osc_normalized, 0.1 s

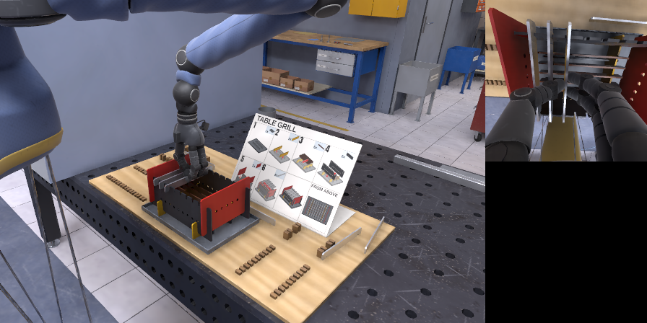R 538 -254 161, 0 0 -100, -35 -94 0, 2, tips 0 -13 177, 15 11 178, -15 11 178. Base. Camera -388 -810 725, 83 34 -44, 38 -92 2

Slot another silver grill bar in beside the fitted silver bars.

[-0.004, -0.010, 0.059, 0.001, 0.001, -0.014, 0.91, 0.000, -0.010, -0.002, 0.000, 0.009, 0.000, 0.000, 0.009, 0.000, 0.000, 0.000, 0.000]
